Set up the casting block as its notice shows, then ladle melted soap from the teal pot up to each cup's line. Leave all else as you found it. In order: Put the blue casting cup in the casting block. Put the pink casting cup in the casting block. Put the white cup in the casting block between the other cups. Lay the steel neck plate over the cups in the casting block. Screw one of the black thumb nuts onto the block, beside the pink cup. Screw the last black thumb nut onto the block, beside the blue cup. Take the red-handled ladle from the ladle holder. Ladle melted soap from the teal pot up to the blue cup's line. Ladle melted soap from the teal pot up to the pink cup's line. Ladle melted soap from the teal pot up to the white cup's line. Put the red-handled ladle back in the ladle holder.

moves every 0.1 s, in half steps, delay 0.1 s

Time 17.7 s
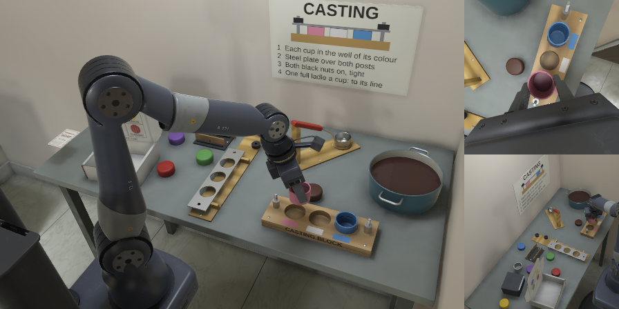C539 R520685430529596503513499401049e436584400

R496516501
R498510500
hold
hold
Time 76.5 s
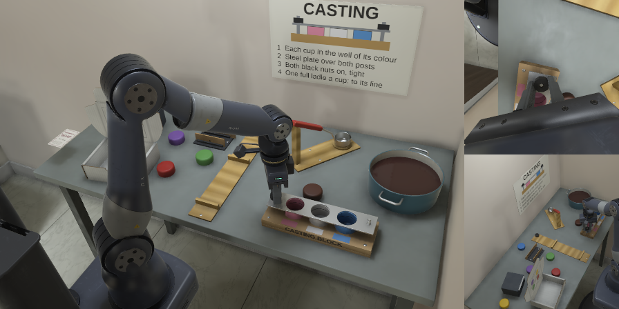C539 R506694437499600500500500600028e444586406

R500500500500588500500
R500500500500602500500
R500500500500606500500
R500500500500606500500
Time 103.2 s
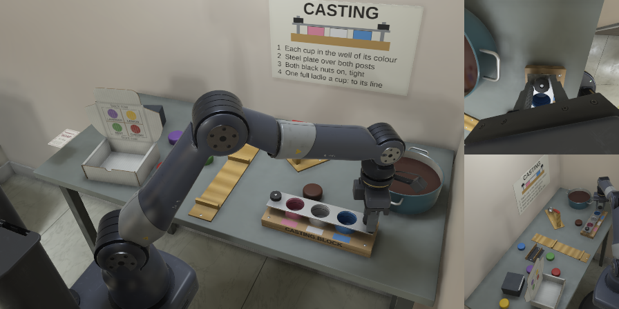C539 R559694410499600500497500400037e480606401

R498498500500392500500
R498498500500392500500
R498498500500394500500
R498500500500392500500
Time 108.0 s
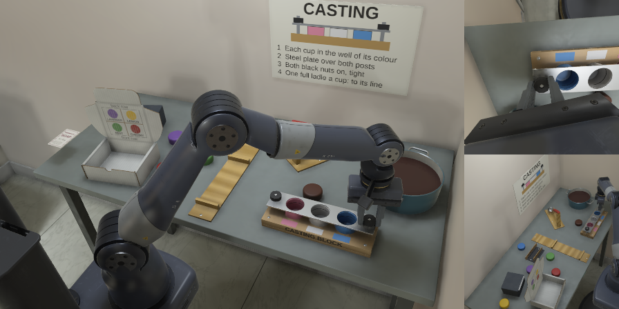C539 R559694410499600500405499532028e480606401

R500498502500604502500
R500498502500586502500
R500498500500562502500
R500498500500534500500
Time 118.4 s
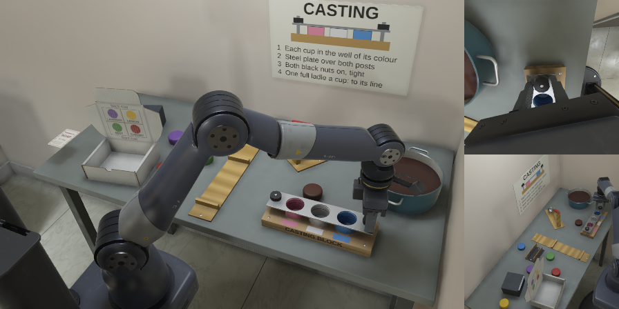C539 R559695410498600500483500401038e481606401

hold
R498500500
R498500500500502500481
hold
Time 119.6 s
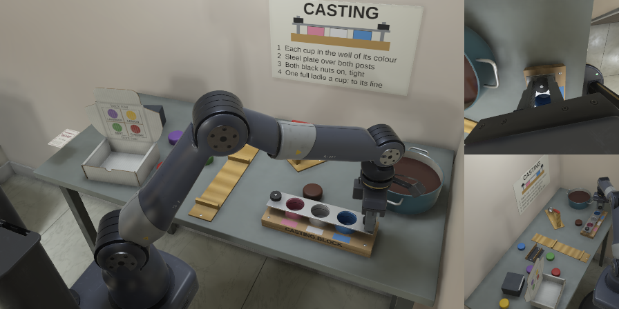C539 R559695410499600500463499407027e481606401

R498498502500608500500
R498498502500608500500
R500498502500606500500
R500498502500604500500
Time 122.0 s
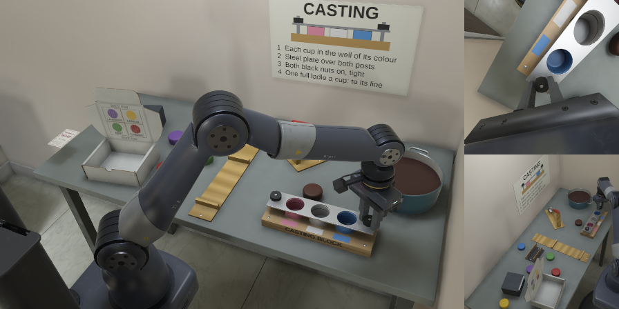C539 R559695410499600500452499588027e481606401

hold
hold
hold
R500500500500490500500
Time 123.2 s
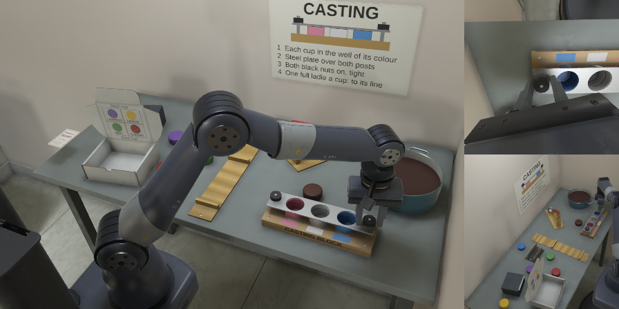C539 R559695411499600500400499508037e480606401

R498500500500394500500
R498498500500394500500
R498498500500394500500
R498498500500394500500
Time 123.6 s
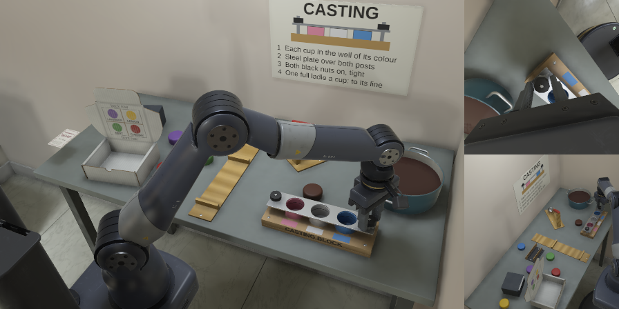C539 R559695410499600500432499427037e480606401

R498498500500394500500
R500498500500394500500
R500500500500396500500
R498500500500394500500
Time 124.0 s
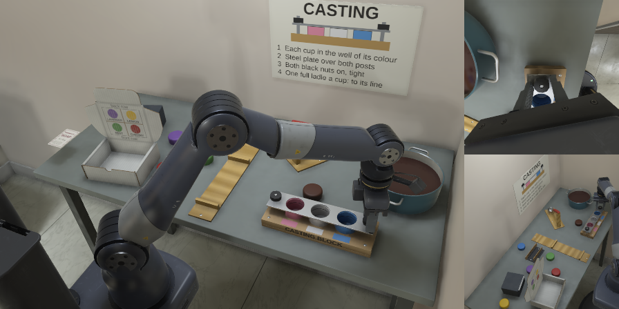C539 R559695410499600500495500400037e480606401

R498498500500394500500
R498498500500394500500
R498500500500394500500
R498500500500404500500
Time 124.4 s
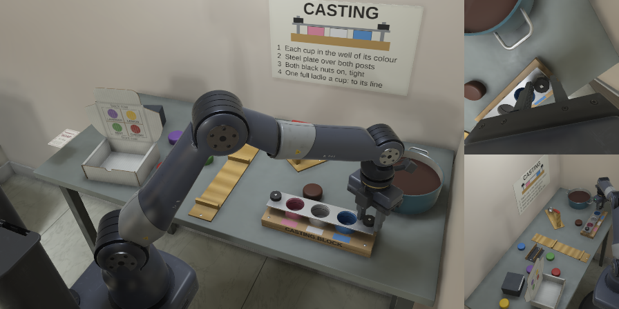C539 R559695410499600500567501426037e480606401

R498498500500428500500
R500498500500454500500
R500498500500480500500
hold
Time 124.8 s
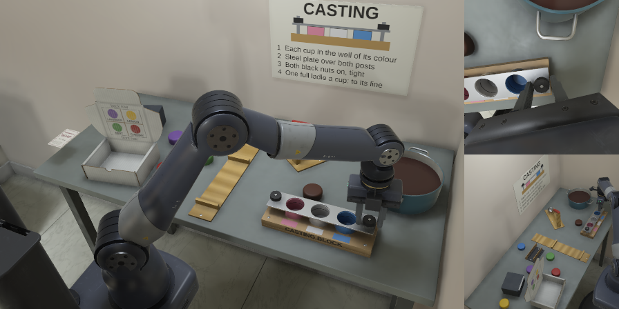C539 R559695410499600500596501473037e480606401

R498498500500500500500
R498498500500500500481
hold
hold
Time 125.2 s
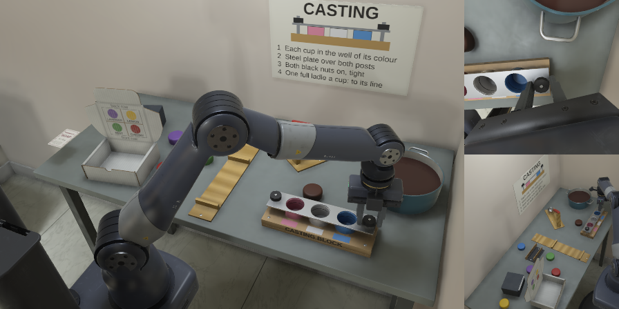C539 R559695410499600500597501475027e480606401

hold
R500500500500504500500
R500500500500512500500
R500500500500520500500
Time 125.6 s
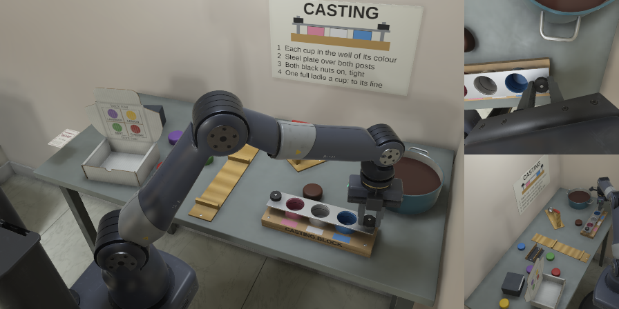C539 R559695410499600500597501475027e481606401

R500500500500524500500
R498500500500526500500
R498500500500528500500
R498500500500524500500
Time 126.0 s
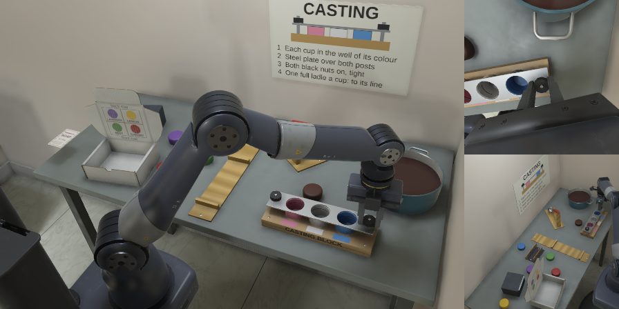C539 R559695411499600500593501464027e481606401

R498500500500518500500
hold
hold
R498500500500510500521
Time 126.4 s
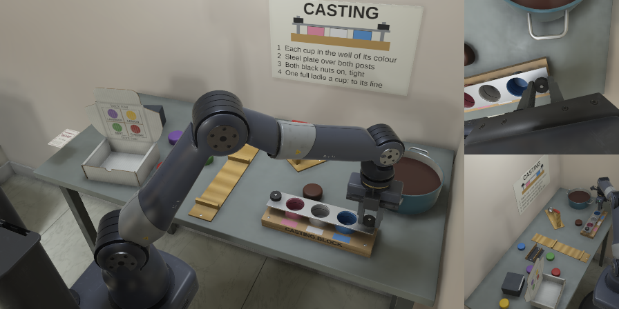C539 R559695411499600500591501459027e480606401

R498500500500508500500
hold
hold
hold
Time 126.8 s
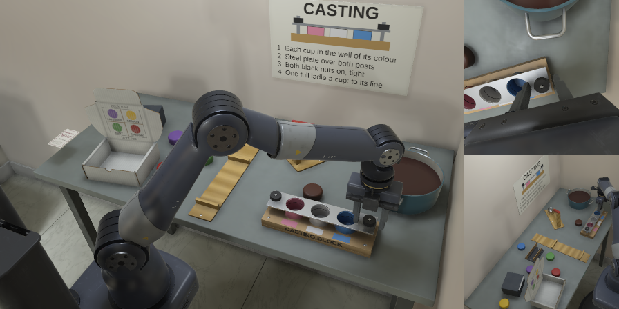C539 R559695410499600500590501456048e480606401

hold
hold
hold
R498480500
R497464506500502500500
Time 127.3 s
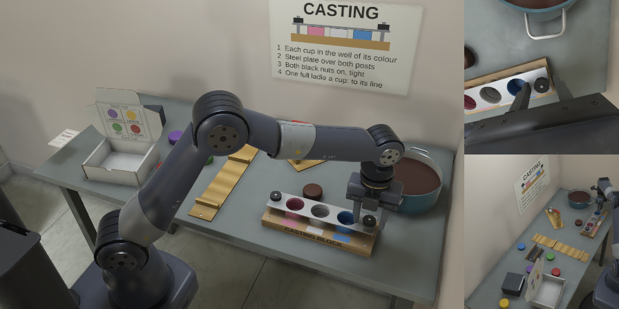C539 R559694411499600500590501456048e480605401

R488454528502504498500
R479454555504508499504
R471458576507514497500
R468460592509520494500
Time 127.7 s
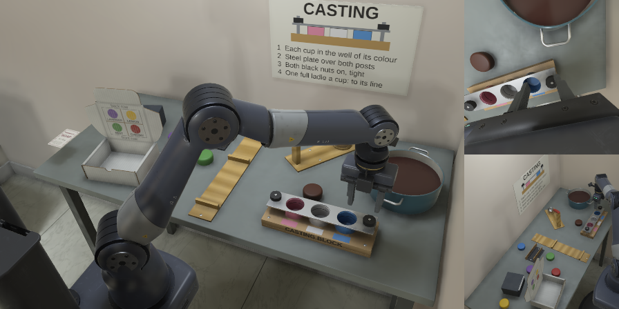C539 R555684421500600503586501450052e475601404

R465462597510524492500
R465464597512526492500
R467464596512528492500
R470464594512530490500
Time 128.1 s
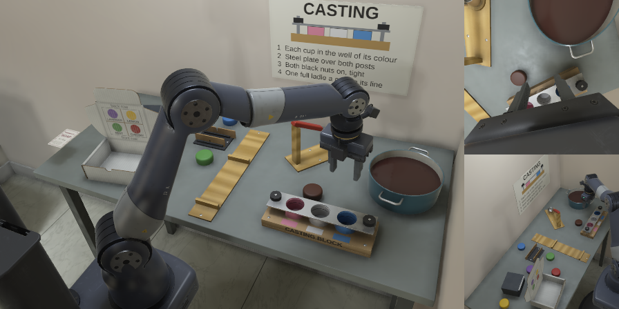C539 R549677440507599509577500436052e468597408

R467464596512532488500
R467464596512532488500
R468464594511530488500
R468466594510528490500
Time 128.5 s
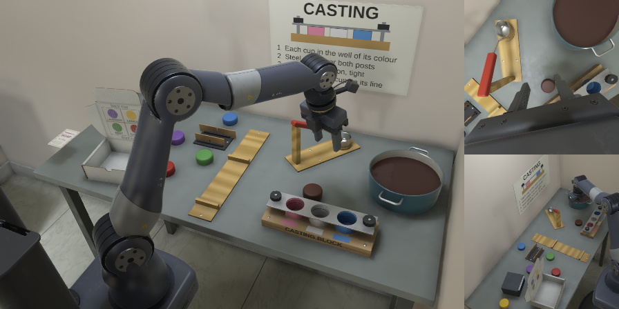C539 R542670461518597514559500420052e459593413

R467470596508526489500
R468476594506522489500
R472494582505516493500
R477510565505512497500
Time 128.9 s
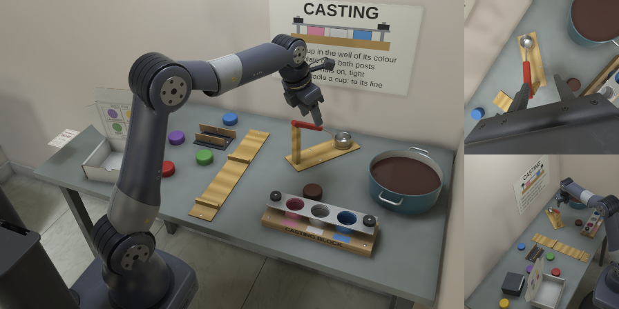C539 R535664482529595514544500410052e453593420

R486520540503508496500
R492518519
R497514504
R500508500
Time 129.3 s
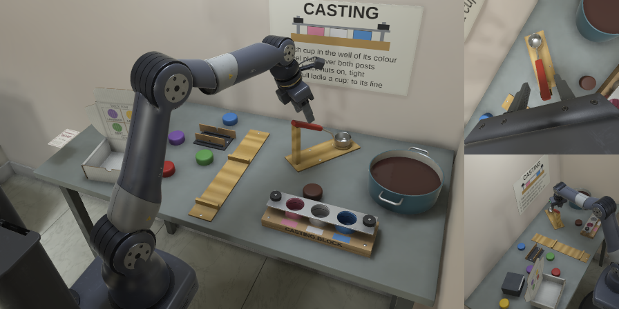C539 R533668489531594514540500408052e453594425

R500504498
hold
hold
hold
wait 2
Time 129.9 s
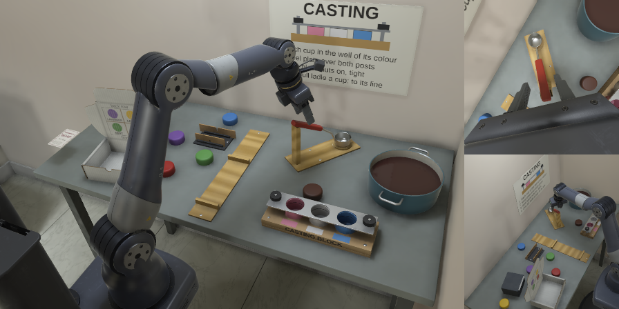C539 R533669489531594514540501408052e453595425

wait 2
R506514501500500502500
R511530504499500504500
R515544505
R513544505
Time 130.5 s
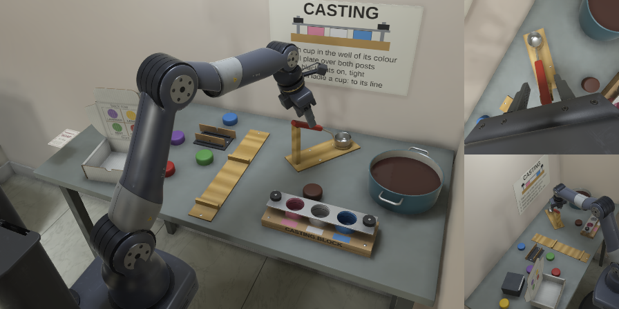C539 R535674490529595514540501408052e455596426

R509534504
R508524502
R504512501
R502506500
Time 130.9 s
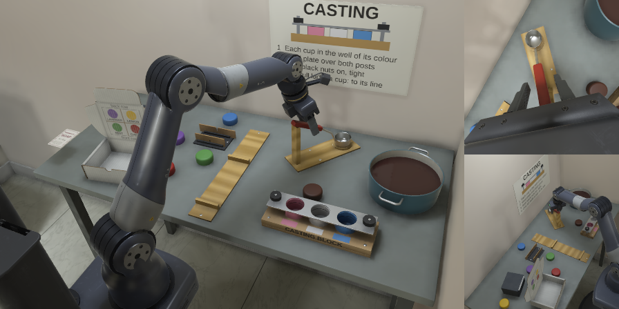C539 R537681491529595514540501408052e459599429

R500502498
hold
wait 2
R500500500
R500502500500502500500
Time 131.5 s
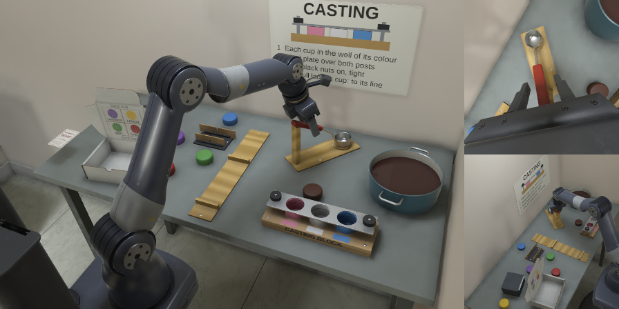C539 R537681491530595514540501408052e459599429

hold
hold
hold
R500498498500500500460
R500498498500500500460
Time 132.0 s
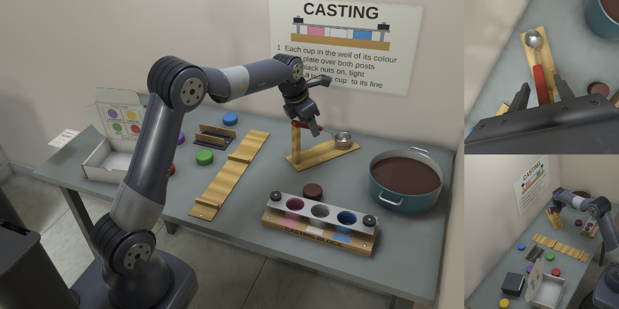C539 R537682491530595513539501408052e459600429

R498498498500500500460
R498498498500500500466
hold
hold
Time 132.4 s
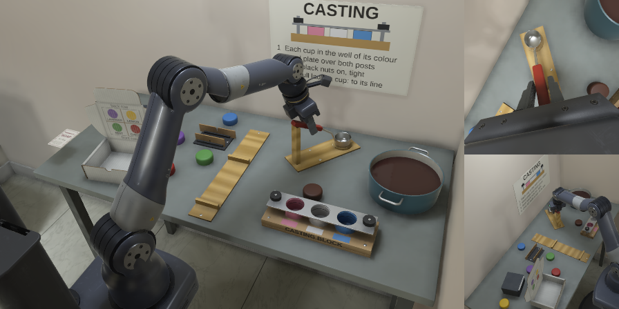C539 R537682491530595513539501408023e459599429

hold
hold
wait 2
R500482498
R501464496
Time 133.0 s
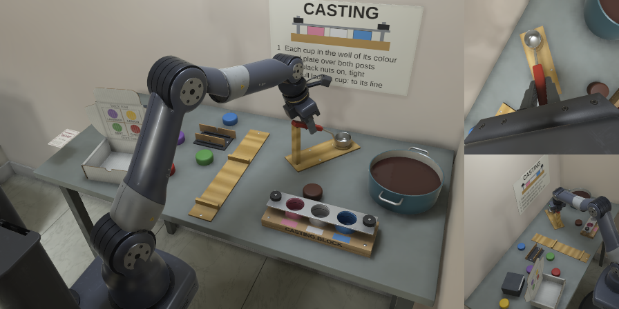C539 R537682491529595513539501408019e459599429

R507444483498500498500
R517436463
R530438441496500499500
R537446424492500498500
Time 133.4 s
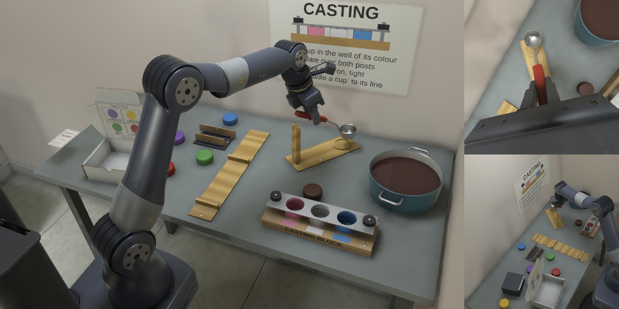C539 R541668484530595512539499408019e458597425

R543456415490500498500
R546464411490500498500
R548470411490500498500
R546474411488500498500
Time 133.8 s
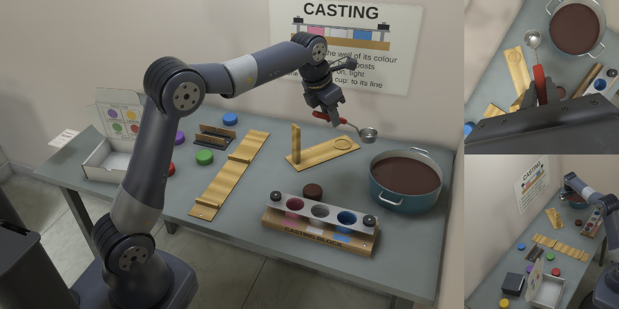C539 R550661467531595506539493408019e460596420

R546474409490500498500
R545478413492500498500
R542486419493500497500
R536498430
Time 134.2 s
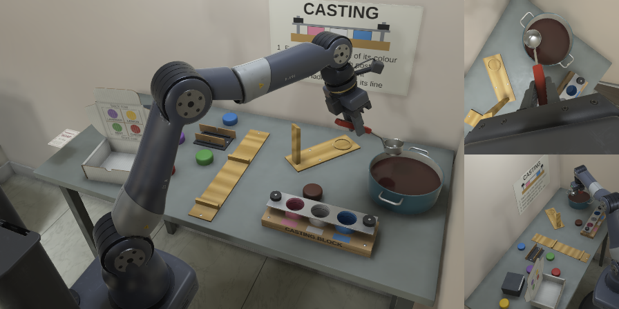C539 R561656446532595499539486409019e464596413

R523506454496500499500
R510512478
R504512491
R500508498
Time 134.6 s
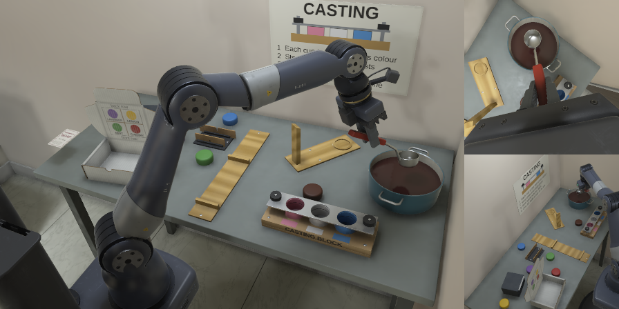C539 R565658440532595497539484409019e466597411

R498502500
hold
R498498500
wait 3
R500516500496496499500
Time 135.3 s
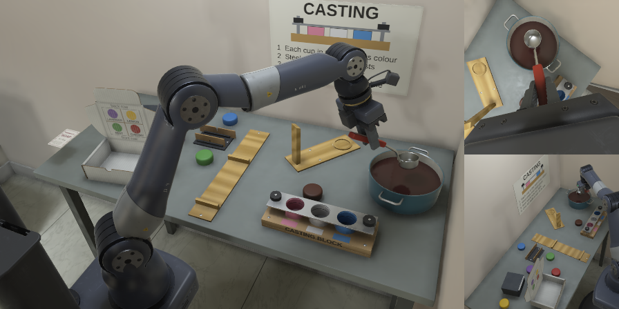C539 R565659440532595497539484409019e466597411

R500534500490494498500
R500552500484490499500
R500558500482490499500
R500548500486492499500
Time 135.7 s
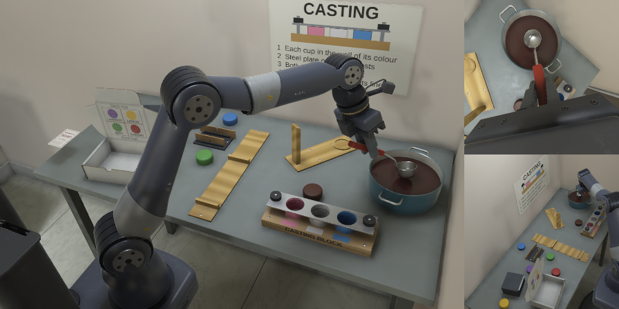C539 R565668440533594491545476414019e467598413

R498532500
R498524500498498500500
R498520498
R498518498502502500500
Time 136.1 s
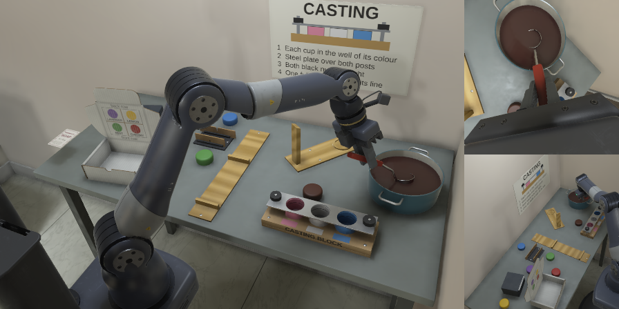C539 R565676440534593487547472416019e469600415

R498516498506504501500
R496514497516510501500
R496512497522514500500
R497506495516510499500
